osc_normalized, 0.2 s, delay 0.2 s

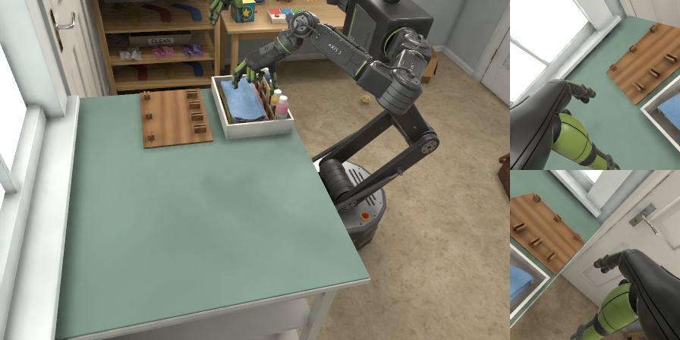R 531 -208 1051, 5 0 -100, 98 17 5, 96, tips 15 -12 123, 24 105 124, 6 106 125, -10 40 66, -22 39 60. L 532 224 1053, 5 1 -100, -99 16 -5, 96, tips 15 12 123, 24 -106 124, 7 -105 125, -10 -40 66, -21 -39 60. Base. Camera 816 1180 1682, -22 -68 -70, -97 24 7

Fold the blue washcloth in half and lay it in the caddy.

[-0.010, -0.023, 0.020, 0.000, 0.000, 0.000, -1.00, 0.000, 0.000, 0.000, 0.000, 0.000, 0.000, 0.000, 0.000, 0.000, 0.000, 0.000, 0.000, 0.000, 0.000, 0.000, -0.009, 0.022, 0.021, -0.001, -0.016, 0.000, -1.00, 0.000, 0.000, 0.000, 0.000, 0.000, 0.000, 0.000, 0.000, 0.000, 0.000, 0.000, 0.000, 0.000, 0.000, 0.000, 0.000, 0.000, 0.000]
